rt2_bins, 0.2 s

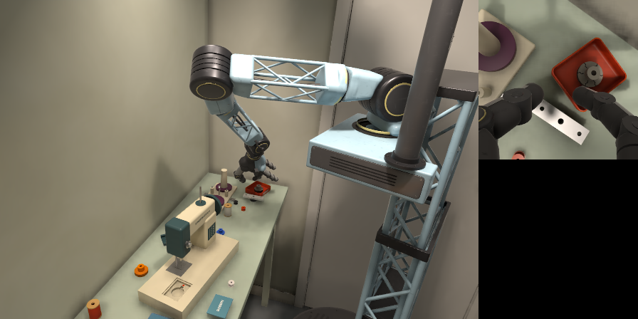R 600 -96 100, 35 -35 -87, -61 -79 8, 31, tips 0 -28 176, 30 125 157, 0 26 178, -30 119 162. Camera -188 999 817, 56 -72 -42, -78 -63 3

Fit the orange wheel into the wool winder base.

0 133 163 145 128 133 140 202 128 128 128 128 128 128 128 128 128 128 128 128
